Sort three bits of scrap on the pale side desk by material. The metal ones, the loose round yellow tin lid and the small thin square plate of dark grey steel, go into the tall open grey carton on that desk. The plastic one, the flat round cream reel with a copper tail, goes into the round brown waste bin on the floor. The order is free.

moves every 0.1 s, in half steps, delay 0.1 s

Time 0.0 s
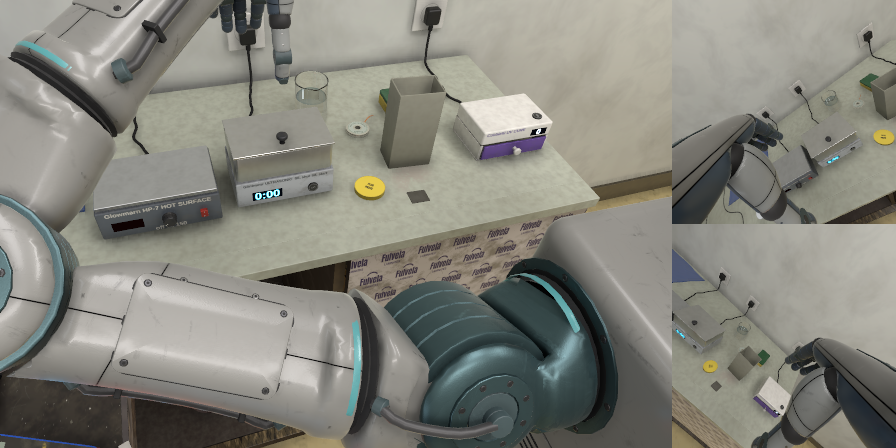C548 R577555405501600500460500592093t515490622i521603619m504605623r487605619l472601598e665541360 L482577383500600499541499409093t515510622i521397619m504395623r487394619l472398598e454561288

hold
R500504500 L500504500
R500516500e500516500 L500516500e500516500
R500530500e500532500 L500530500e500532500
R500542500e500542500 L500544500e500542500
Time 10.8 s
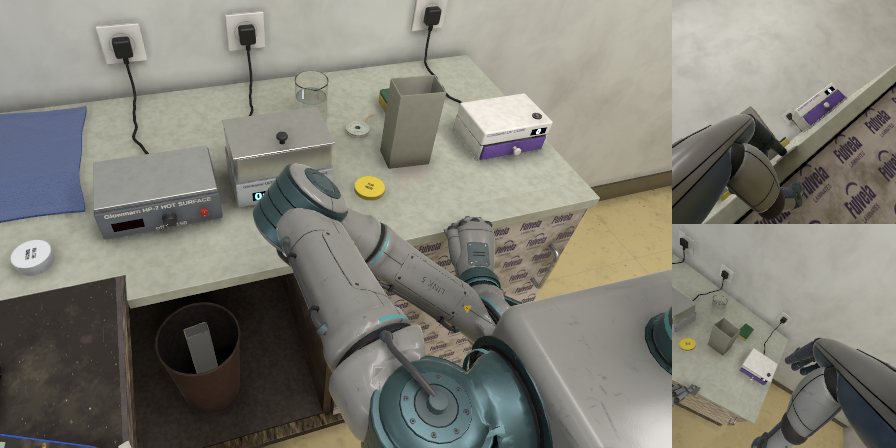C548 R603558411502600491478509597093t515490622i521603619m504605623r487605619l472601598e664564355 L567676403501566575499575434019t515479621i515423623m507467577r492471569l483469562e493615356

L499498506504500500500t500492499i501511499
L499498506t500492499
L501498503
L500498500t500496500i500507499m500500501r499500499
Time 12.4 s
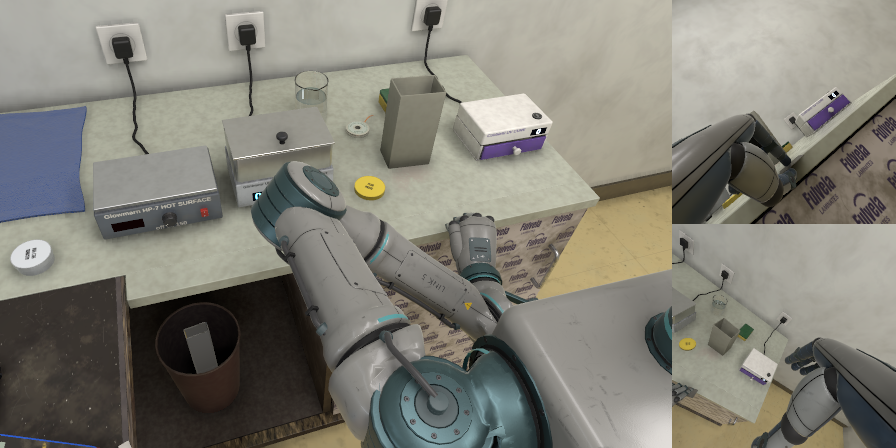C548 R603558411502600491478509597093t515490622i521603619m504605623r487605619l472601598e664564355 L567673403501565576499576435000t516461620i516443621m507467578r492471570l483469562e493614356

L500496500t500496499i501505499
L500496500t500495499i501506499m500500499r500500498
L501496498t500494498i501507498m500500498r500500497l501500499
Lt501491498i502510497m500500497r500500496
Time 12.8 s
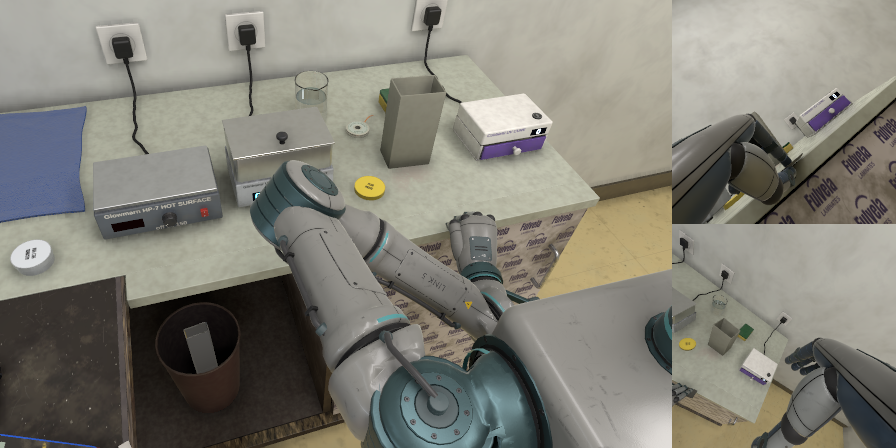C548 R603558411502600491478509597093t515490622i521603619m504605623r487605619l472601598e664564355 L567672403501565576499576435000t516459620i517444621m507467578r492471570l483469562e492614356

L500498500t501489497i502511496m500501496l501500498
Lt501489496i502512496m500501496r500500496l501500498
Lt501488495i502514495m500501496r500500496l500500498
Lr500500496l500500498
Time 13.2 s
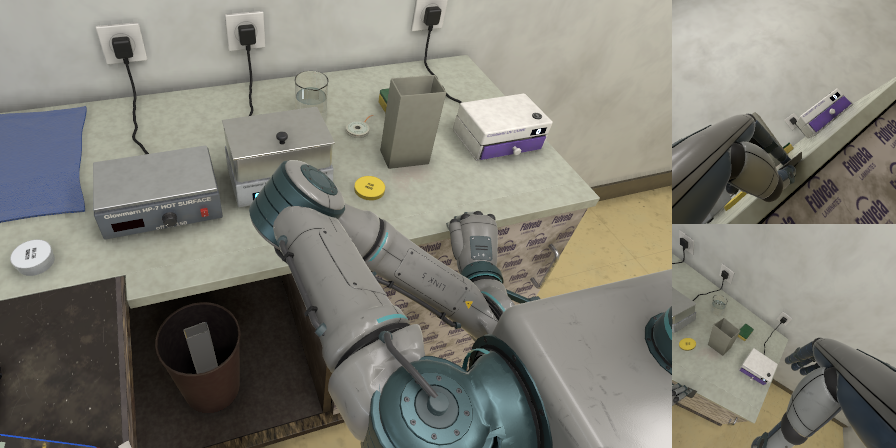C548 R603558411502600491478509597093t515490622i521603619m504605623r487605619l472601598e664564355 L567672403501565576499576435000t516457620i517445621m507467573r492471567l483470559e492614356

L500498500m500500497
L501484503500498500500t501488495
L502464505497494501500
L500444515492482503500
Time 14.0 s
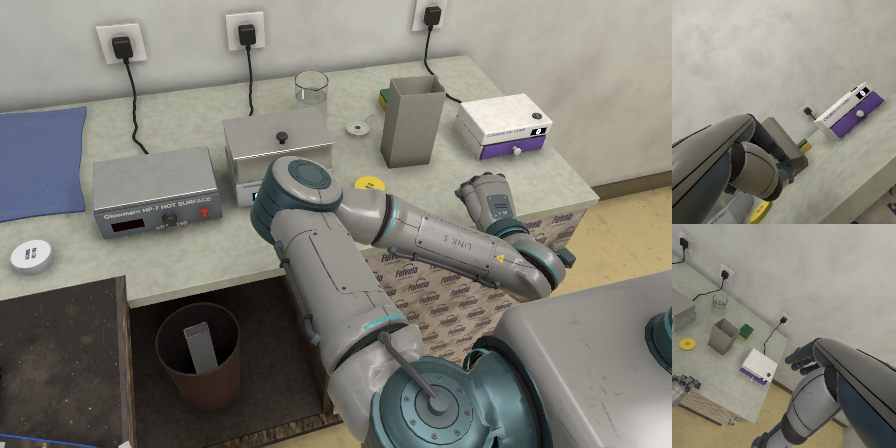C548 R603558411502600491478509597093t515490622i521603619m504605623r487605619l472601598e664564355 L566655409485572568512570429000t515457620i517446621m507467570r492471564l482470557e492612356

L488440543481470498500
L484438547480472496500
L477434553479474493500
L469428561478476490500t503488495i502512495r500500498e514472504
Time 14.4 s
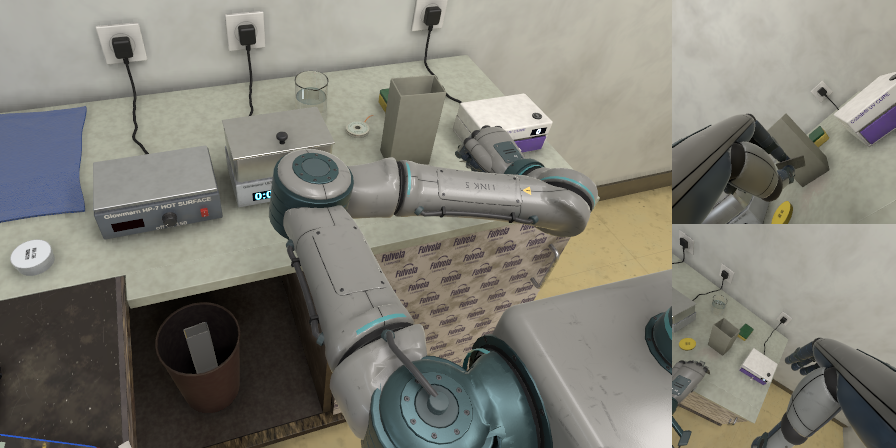C548 R603558411502600491478509597093t515490622i521603619m504605623r487605619l472601598e664564355 L561640420473583549533556424000t515457620i517446621m507467570r492471564l482470557e497609358

L465428566479482489500e510476502
L459430569480486487500e508476501
L454434572480488485500e507474499
L450444574481490483500e513480501
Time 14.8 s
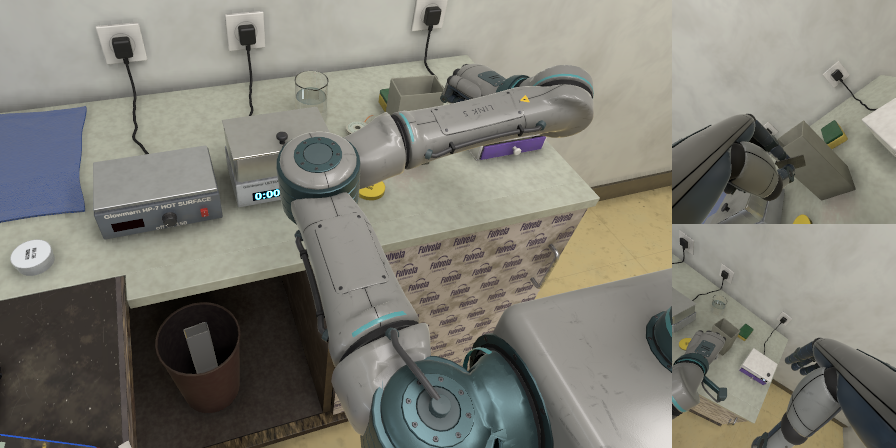C548 R603558411502600491478509597093t515490622i521603619m504605623r487605619l472601598e664564355 L554627433475591533546541421000t516456620i518445621m507467570r492471564l482470557e498605358

L450456576482490481500e520488504
L453472569486492483500e522490505
L459488559490494487500e522494505
L471498542494496493500
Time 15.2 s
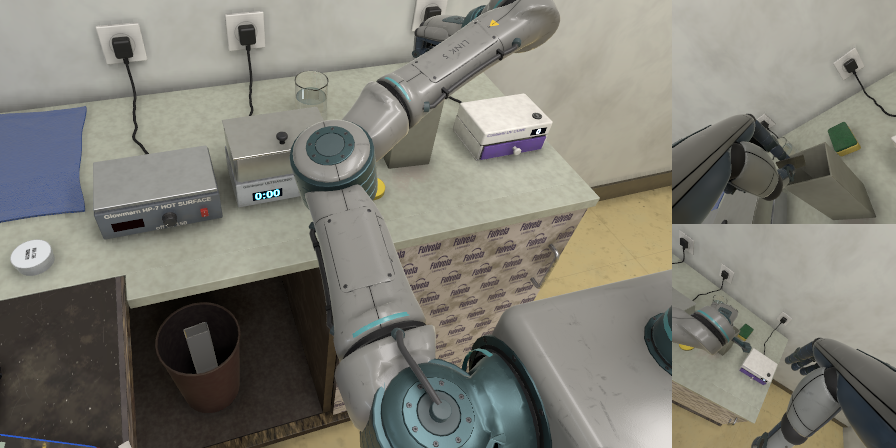C548 R603558411502600491478509597093t515490622i521603619m504605623r487605619l472601598e664564355 L544619448486597518555522420000t516456620i518445621m507467570r492471564l482470557e503601359

L483502525497496497500
L493502512501498498500
hold
hold
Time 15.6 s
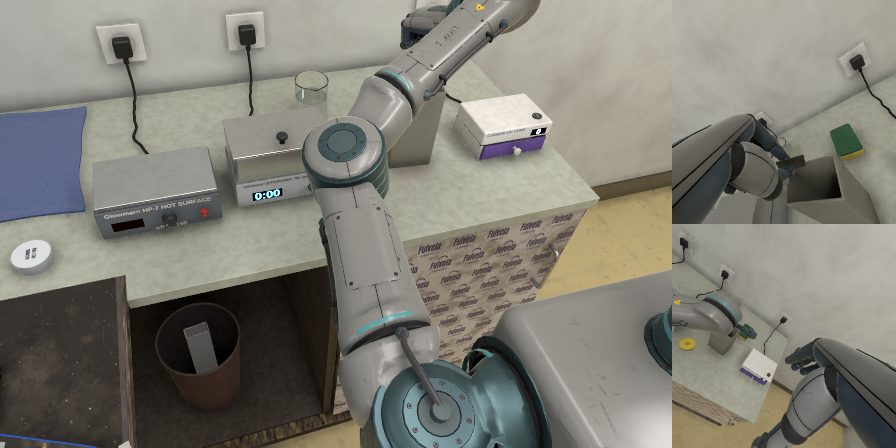C548 R603558411502600491478509597093t515490622i521603619m504605623r487605619l472601598e664564355 L541619453489598515558519421000t516456620i518445621m507467570r492471564l482470557e506600360

hold
L501514503t504489495
L501526503t503492497i500510497l501500500
L501528503t501497499i500503499r500500499
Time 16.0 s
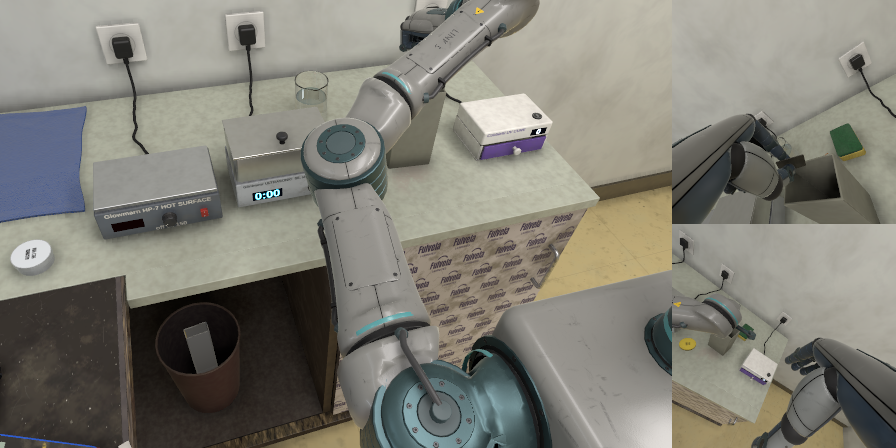C548 R603558411502600491478509597093t515490622i521603619m504605623r487605619l472601598e664564355 L541621453489598516558519421000t517456620i518445621m507467570r492471564l482470557e506601360

L501526503t499501500i500499500r500500501l500500501
L500520500t500503500i501497501r500500501l500500501
L500510500t500505500i500495501r499500500
L500504500t500513501i499490501m500499508r499499504l500499504
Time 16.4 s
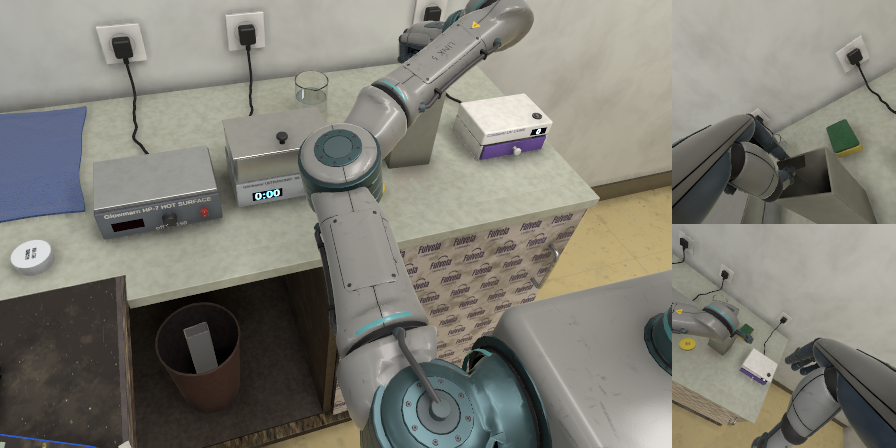C548 R603558411502600491478509597093t515490622i521603619m504605623r487605619l472601598e664564355 L541626453489598516558519421000t516458620i518442622m507467570r493471564l482470557e505603360

Lt499512501i498493501m500499511r499499506l500500505
Lt499509501i498495500m500498511l500499509
Lm500497508r500500506l500499506
Li499499500m499498506r500500506l500498505
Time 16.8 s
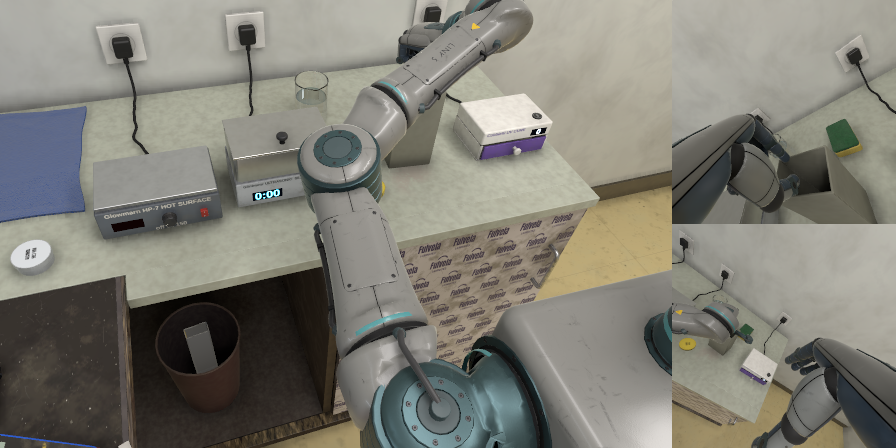C548 R603558411502600491478509597093t515490622i521603619m504605623r487605619l472601598e664564355 L541626453489598516558519421005t515470621i516434623m507466581r492470571l482469564e505603360

Lm499499503l500498503
Lt500504500i500498500m500499502r500499503
L497492492498500499500t500515500i500485500r500499502l501500504e497504501
L490480483496502498500t500527501i500474499l501500503
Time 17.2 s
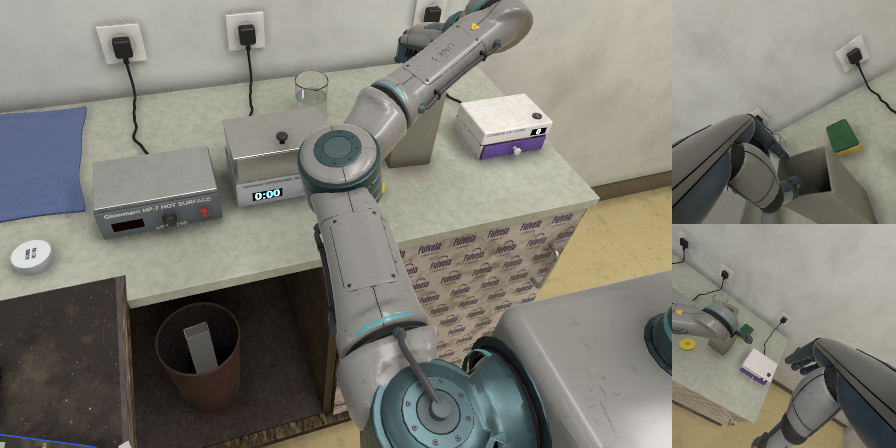C548 R603558411502600491478509597093t515490622i521603619m504605623r487605619l472601598e664564355 L541625452489598515558519421015t515476622i515429623m506464586r492469577l482467569e504603360

L480474465494504498500t500533501i500467496l500500501
L472472449491504496500t500524500l500500501
L469490436488506493500t500513499e437504475
L467518431488510493500t500505499e428522471
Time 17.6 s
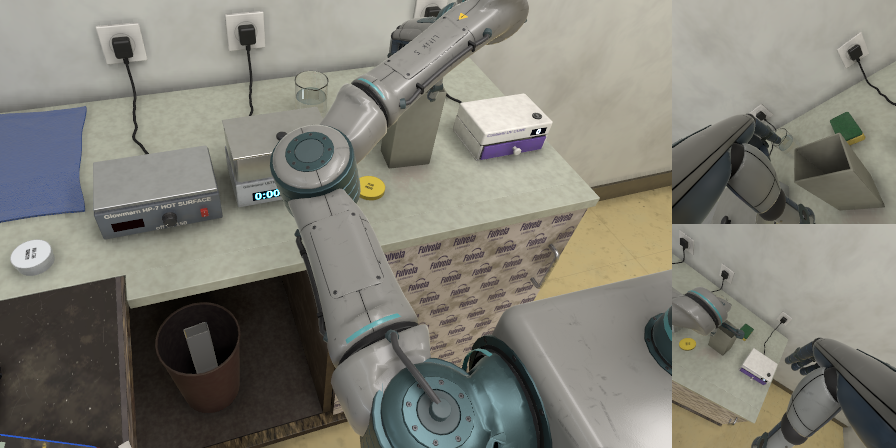C548 R603558411502600491478509597093t515490622i521603619m504605623r487605619l472601598e664564355 L536621442493599510555512417063t515508623i515397619m507463586r492469578l482468570e494602356

L470548434488512493500e429532467
L472570438487512494500e436538466
L477586442489510495500e442546464
L481592448489510495500e451546463
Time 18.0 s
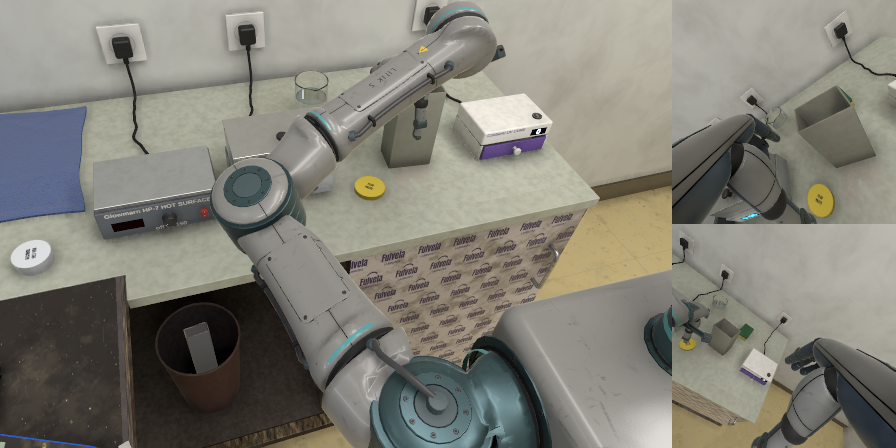C548 R603558411502600491478509597093t515490622i521603619m504605623r487605619l472601598e664564355 L530632429497600504549505413065t515510622i515397618m507463586r492469578l482468570e482608350

L483596453491510496500e456550461
L486596461493510497500e464552463
L490588467493508497500e471546466
L491576474494506498500e478536471
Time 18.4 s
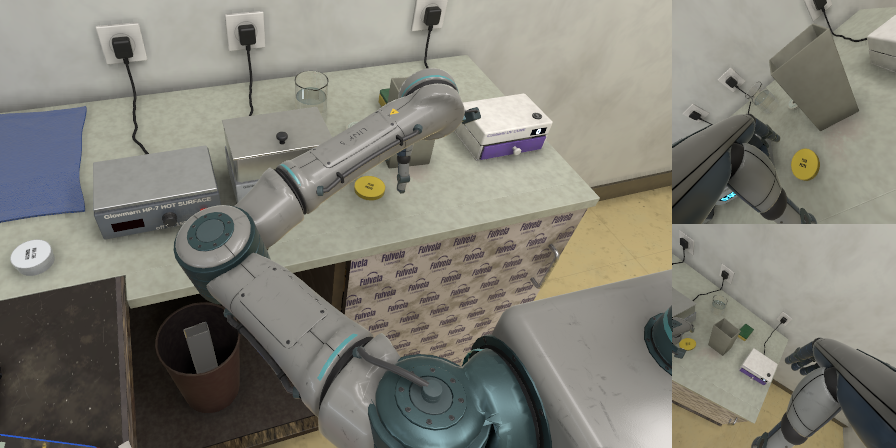C548 R603558411502600491478509597093t515490622i521603619m504605623r487605619l472601598e664564355 L527656418501600497542497409065t515510622i515397618m507463586r492469578l482468570e471622340

L495556482496506498500e485526478
L498536490
L498520495
hold
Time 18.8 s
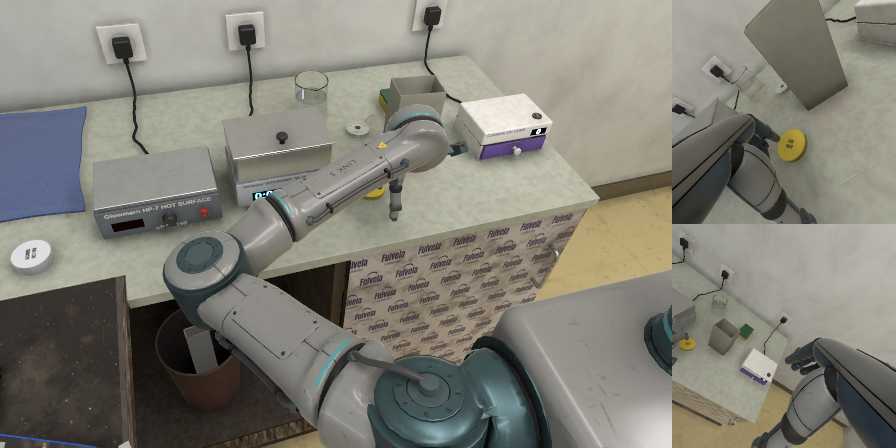C548 R603558411502600491478509597093t515490622i521603619m504605623r487605619l472601598e664564355 L526664416501600496539495408065t515510622i515397618m507463586r492469578l482468570e469625337

hold
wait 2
L503510503
L507520505
L507524505
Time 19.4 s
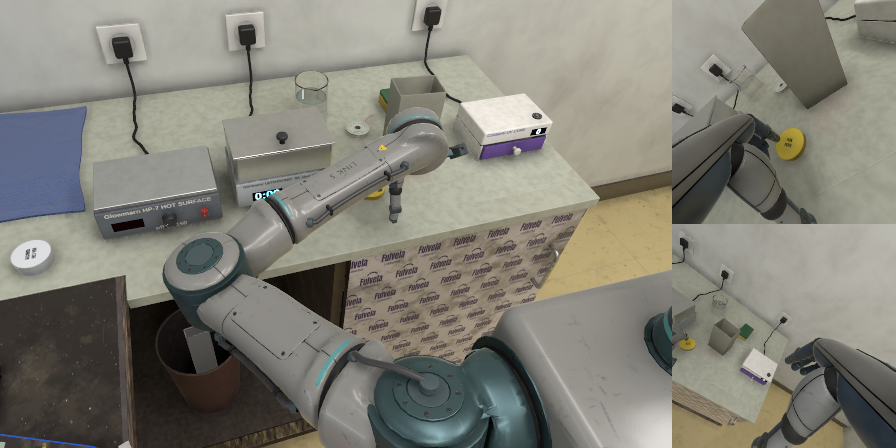C548 R603558411502600491478509597093t515490622i521603619m504605623r487605619l472601598e664564355 L526665416501600496539496408065t515510622i515397618m507463586r492469578l482468570e469626337

L505520504
L501516503
L501512498
L506508487
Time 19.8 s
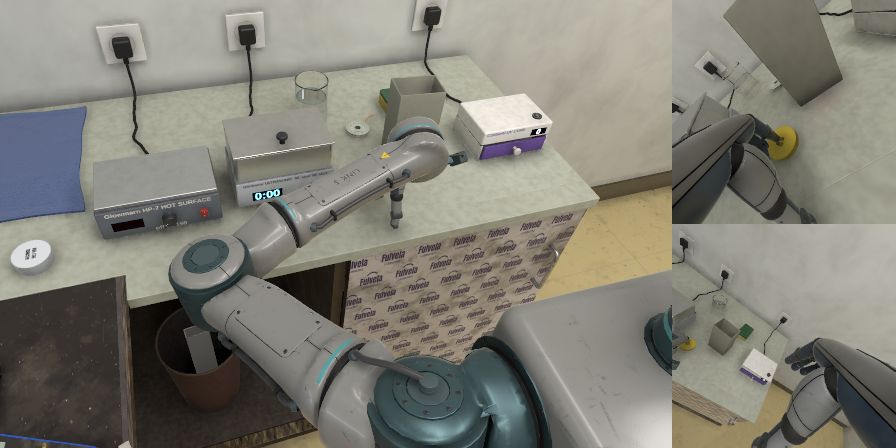C548 R603558411502600491478509597093t515490622i521603619m504605623r487605619l472601598e664564355 L527669417501600496539496408065t515510622i515396618m507463586r492469578l482468570e470627337

L512508477e498508495
L518506469i501503501e495512491
L521506461i501505502
L524506456502500501500
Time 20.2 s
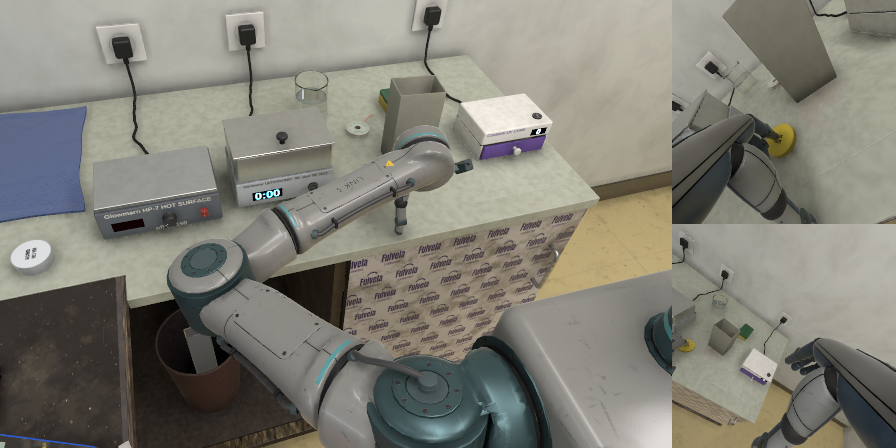C548 R603558411502600491478509597093t515490622i521603619m504605623r487605619l472601598e664564355 L530670413501600497539497408068t515510622i515392617m507463586r492469578l482468570e469629336

L526510450506500502500i501508503
L528516447515500506500i501508503
L531520444524500510500i501509503e500522491
L531522444528502512500e505530493
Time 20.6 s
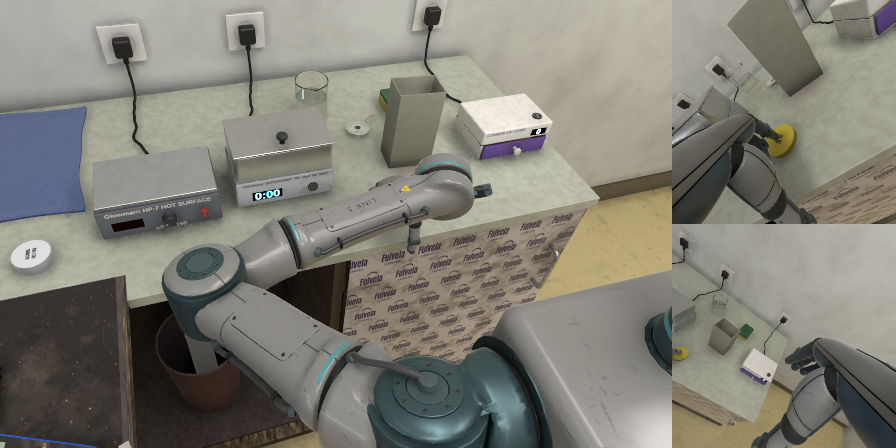C548 R603558411502600491478509597093t515490622i521603619m504605623r487605619l472601598e664564355 L535671403498600505540505408067t515510622i516393617m507463586r492469578l482468570e468629335

L529522447528502512500t500499500i500507502e510532498
L524520454528500512500t500494501i500508503m500501499r500500499l501500499
L521518461529500513500t500488502i500512504m500502496r500501496l501501496
L518518469529500513500t500485502i500516504m500502496l502501496
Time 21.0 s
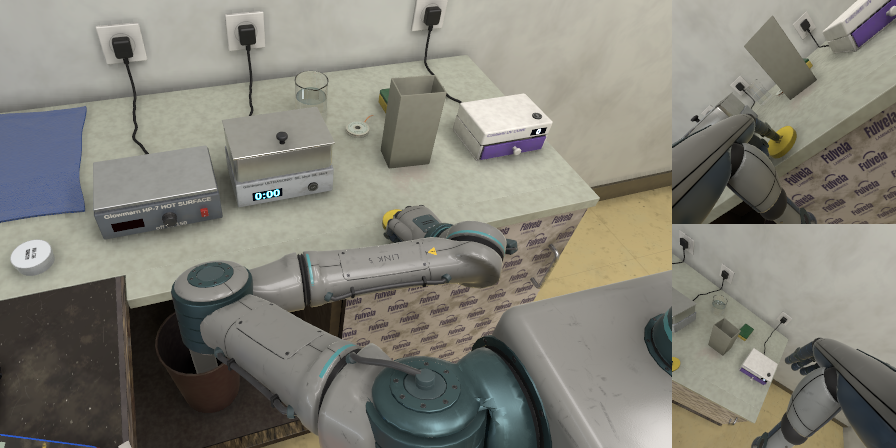C548 R603558411502600491478509597093t515490622i521603619m504605623r487605619l472601598e664564355 L540674393489596527538530412064t515508622i516395618m507464586r492469578l482468570e470635334

L515516476528500512500t500492501i500512503m500502496r500501496l502501496
L508512486520500509500t500492500i500514503m500502496r500501496l502500496
L502508496513500506500t500499499i500509502m500501496r500501496l501501496
L499506502509500504500t500501500i500507502m500501496r500501496l501501496
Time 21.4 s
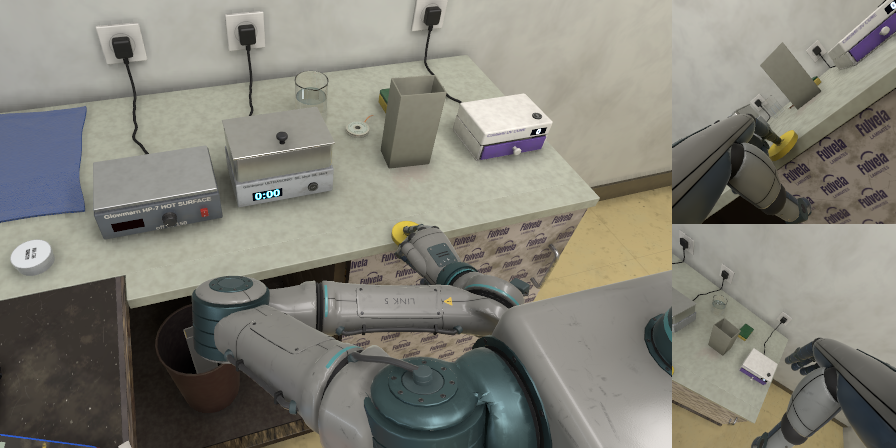C548 R603558411502600491478509597093t515490622i521603619m504605623r487605619l472601598e664564355 L543676389480586547534551421047t515495624i515402620m507466581r492470573l483469565e473642334

L498506504507500505500t500505500i500504501m500501496r500501496l500500497
L498504504507500505500t500504500m500500497l500499499
L498502506507500503500t500498499i501507501r500500498l500499501
L498502506507500503500m500499500r499499499
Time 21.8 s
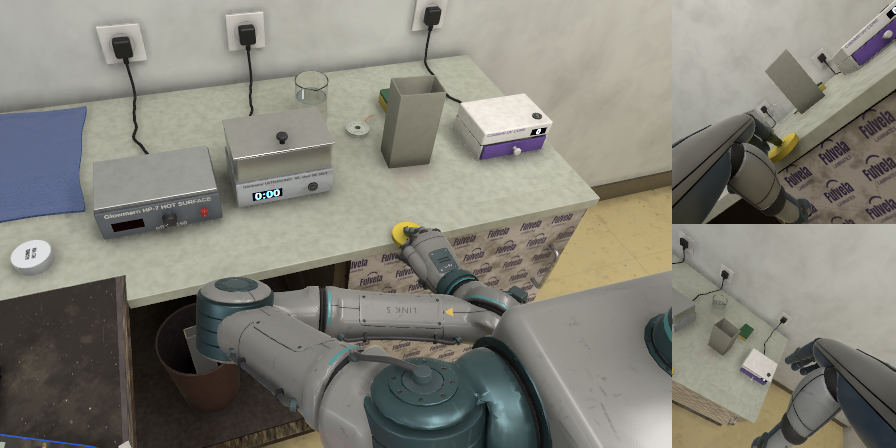C548 R603558411502600491478509597093t515490622i521603619m504605623r487605619l472601598e664564355 L542676390477582553532557425047t515498624i515404621m507467576r492471569l483469560e474642335

L498502506507500503500m500500501
L498502504507500503500t500494499i500511502l500500502
L498500504507500503500t500489499i500513502
L498500506507500503500t500490499i500512502r500500499
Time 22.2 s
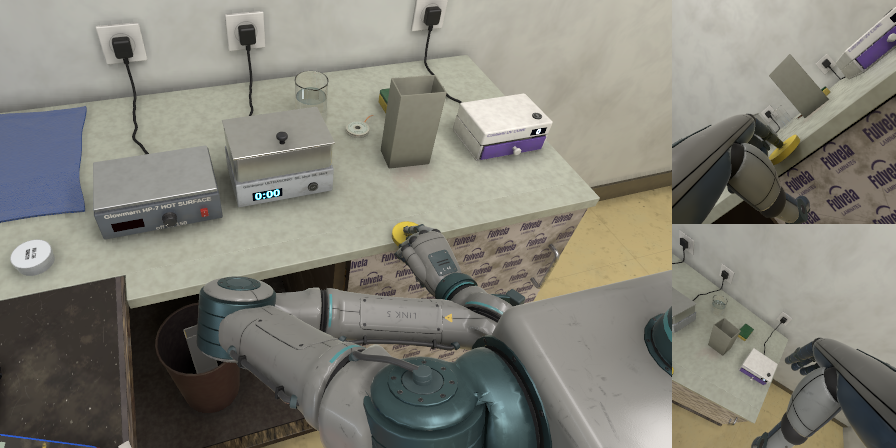C548 R603558411502600491478509597093t515490622i521603619m504605623r487605619l472601598e664564355 L542676391475578558531563429040t515493623i515409622m507467576r492471569l483469561e475643335

L498502506507500503500
L498502506507500503500
L498502504506500502500
L498502504506500502500
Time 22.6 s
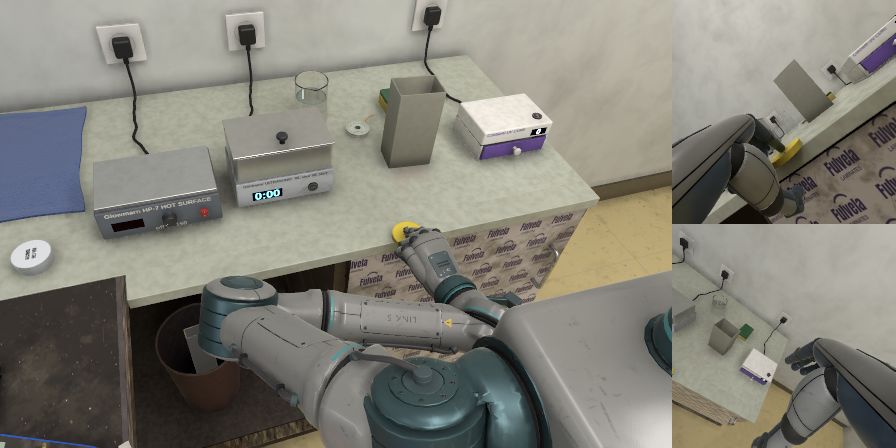C548 R603558411502600491478509597093t515490622i521603619m504605623r487605619l472601598e664564355 L541675392473573563529568433027t515483622i515417623m507467576r492471570l483469562e475643336

L498502506506500502500t500498499i500506500
L498500506506500502500i500506500
L498500506506500502500t500498500i500506500
L497500507506500502500t501497500i501506500
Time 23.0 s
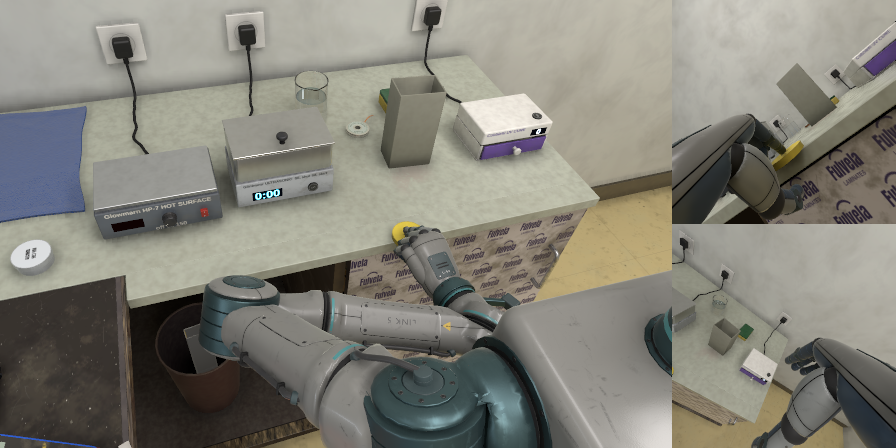C548 R603558411502600491478509597093t515490622i521603619m504605623r487605619l472601598e664564355 L541675393472569567527572437022t515481621i515421623m507467576r492471570l483469562e475643336

L497500507506500502500i501506500
L498500506506500502500t500497500
L498500506t500493499i501509499
L498498506502500501500
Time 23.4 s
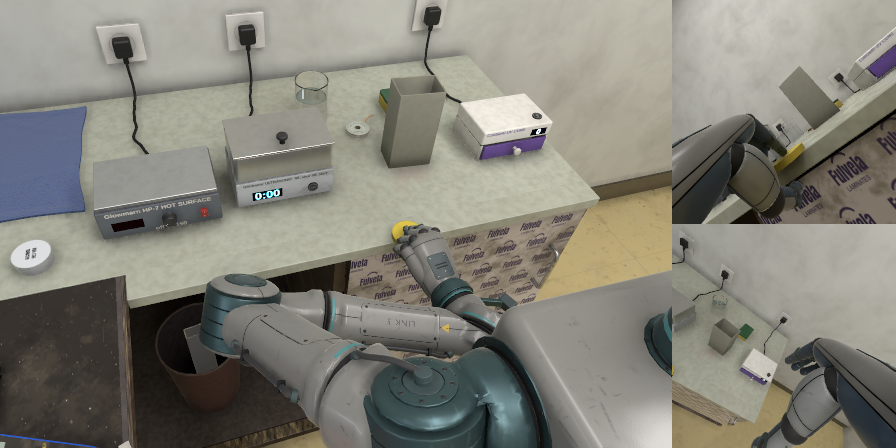C548 R603558411502600491478509597093t515490622i521603619m504605623r487605619l472601598e664564355 L540674394471566569526575440018t516479621i515424623m507467576r492471570l483469562e476642336

L498498506502500501500t500495499i500508499
L498498504t500497500
L500498500i500505500m500500501
L501496498t500498500i501505500r500500499
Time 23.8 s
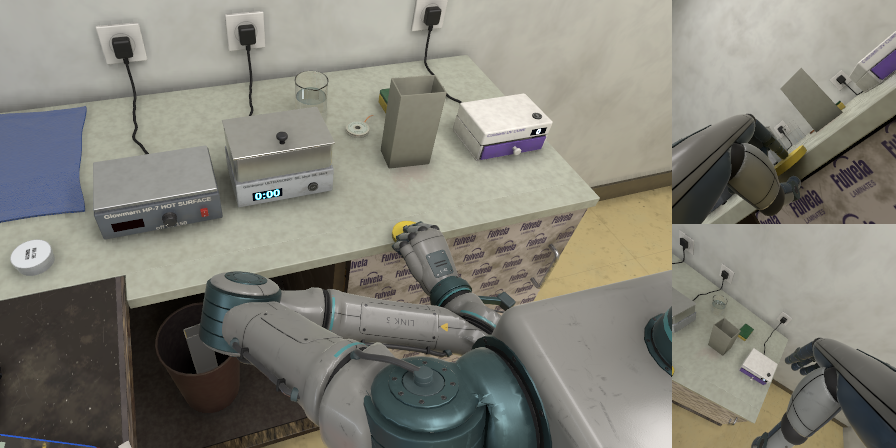C548 R603558411502600491478509597093t515490622i521603619m504605623r487605619l472601598e664564355 L540673396470564570526576441008t516472620i515430622m507467576r492471570l483469562e476642337

L501496498t500497500i501506500l501500502
L501496498t500496499i500506499m500499501
L501496498t500496500i500506499
L501494498t500496500i500506499r500500499
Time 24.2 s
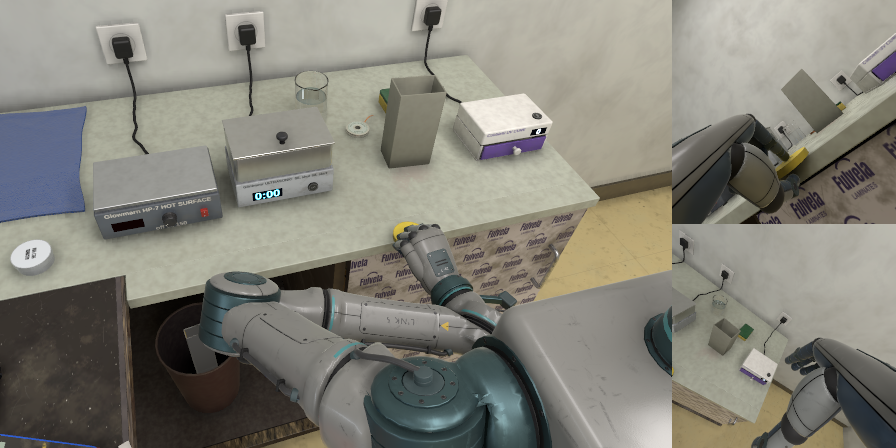C548 R603558411502600491478509597093t515490622i521603619m504605623r487605619l472601598e664564355 L540672395470565570526576441003t516469620i516435623m507467578r492471570l483469562e475642337

hold
L501496498t500496499i501504499
L501494498t500495499i501506499m500500499r500500498l501500500
L500494500t500494498i501507498m500501498r500500497l500500499
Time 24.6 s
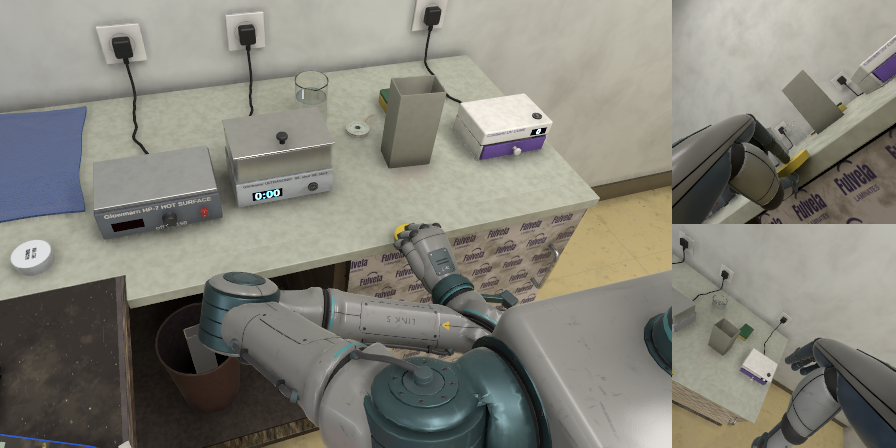C548 R603558411502600491478509597093t515490622i521603619m504605623r487605619l472601598e664564355 L540671395470565570526576441000t516466620i516438622m507466578r492471571l483469563e475642336

L500494500t500494498i501508498m500501497r500500496l500500498
L501496498t500494498i501509498m500501496
L501496498t501494498i501509498m500501496r500500496l501500498
Li501509497m500500496r500500496l501500498
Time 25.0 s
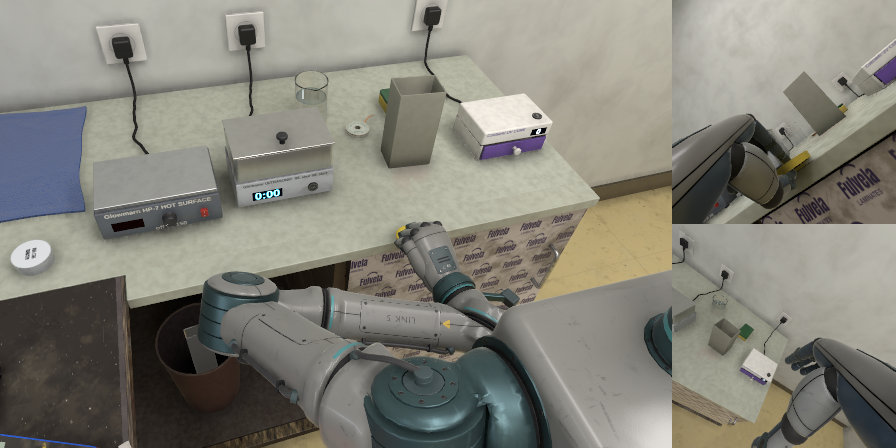C548 R603558411502600491478509597093t515490622i521603619m504605623r487605619l472601598e664564355 L540670395470565570526576441000t516462619i516441622m507467575r492471568l483469560e475642336

Lt501491498i502514496r500500496l501500498
Lm500500498
hold
L500502500m500500499r499500498
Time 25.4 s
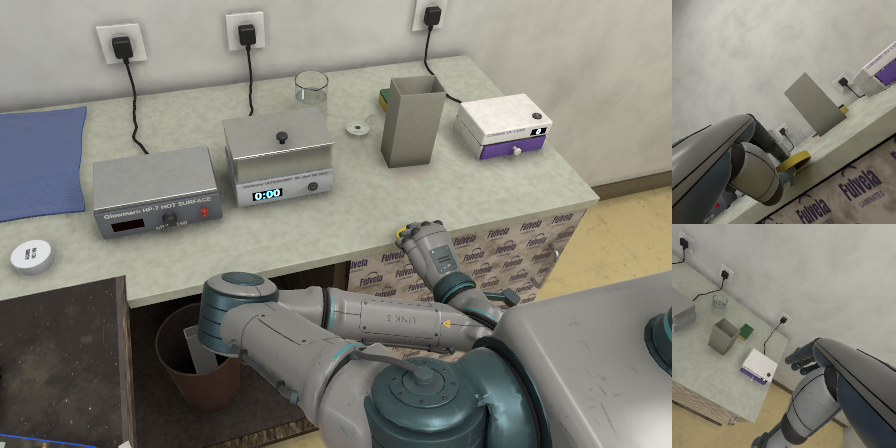C548 R603558411502600491478509597093t515490622i521603619m504605623r487605619l472601598e664564355 L540669395470564571526577441000t516458619i516443621m507467571r492471565l483469557e475641336

L499490502
L501472507496500500500
L504444526488496497500t500490497i502513495
L508420547483494495500t501488497
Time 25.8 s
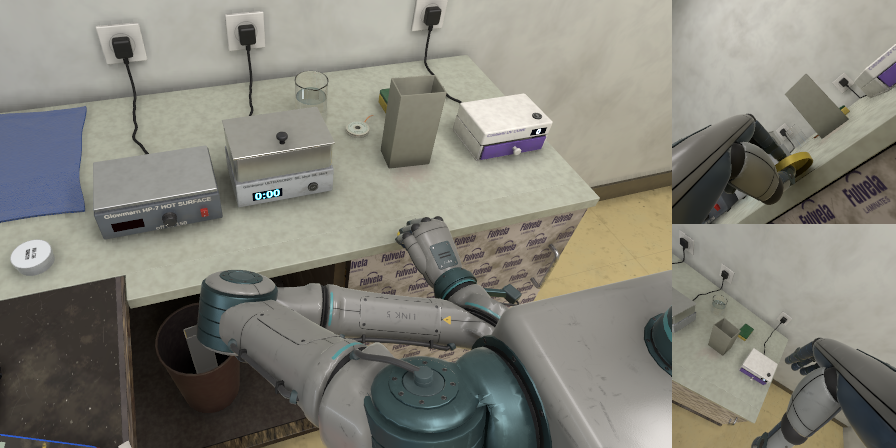C548 R603558411502600491478509597093t515490622i521603619m504605623r487605619l472601598e664564355 L540667395470565570526576440000t516458619i517446620m507467570r492471564l483469557e475640337

L510414563477494492500
L508416573474494491500i502513495
L508420578472496490500
L505420579472500490500
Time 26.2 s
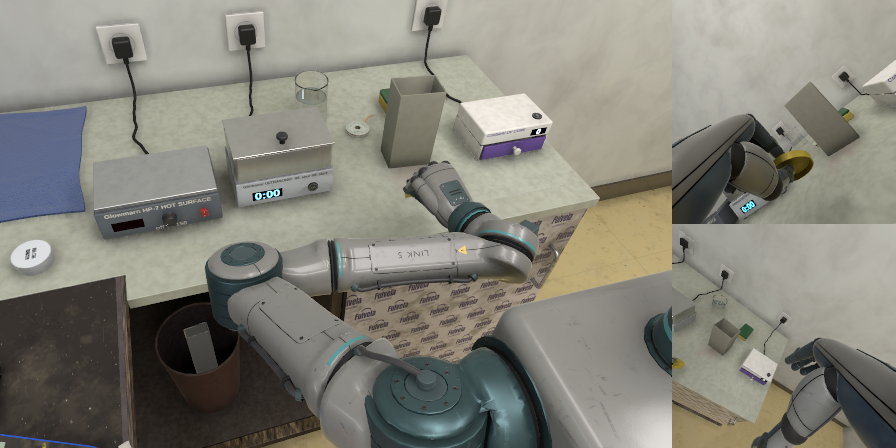C548 R603558411502600491478509597093t515490622i521603619m504605623r487605619l472601598e664564355 L542650408471577556532564430000t516456620i517445621m507467570r492471564l483469557e478633343

L503418580474502489500
L500420576477504488500e524448526
L497420577475508487500e524454521
L494426578477510488500e531452524
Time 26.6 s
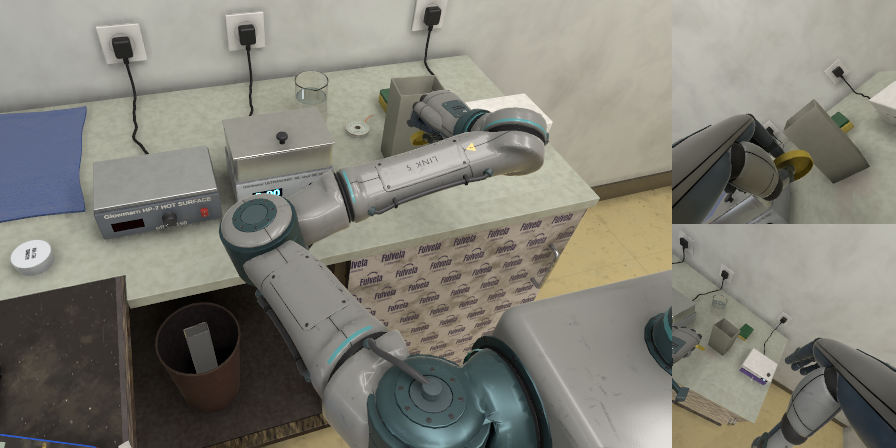C548 R603558411502600491478509597093t515490622i521603619m504605623r487605619l472601598e664563355 L543630426480591537536542417000t516456620i517445621m507467570r492471564l483469557e485618352

Re496504498 L493434586477512488500e538456523
L492444590477512488500e547462523
L491464581481510489500e548464521
L492486569486506492500e547476518
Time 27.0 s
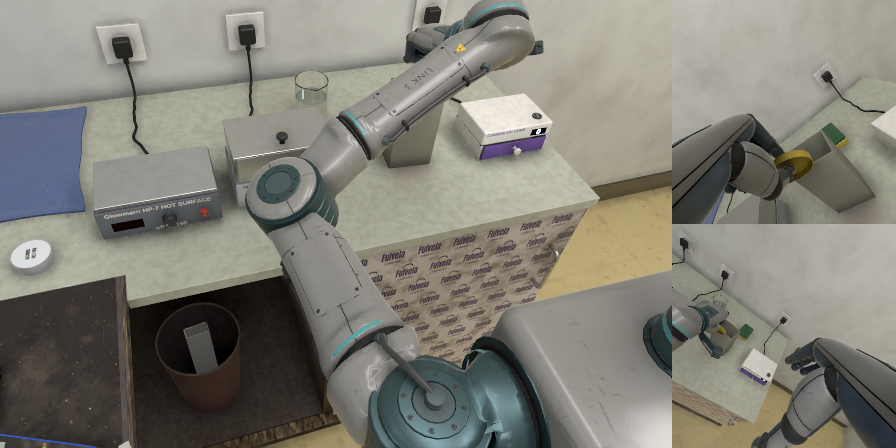C548 R603558411502600491478509597093t515490622i521603619m504605623r487605619l472601598e664564355 L542617444491598520532522408000t516456620i517445621m507467570r492471564l483469557e495609357

L492498549492504494500
L495504531494502498500
L495504515
hold
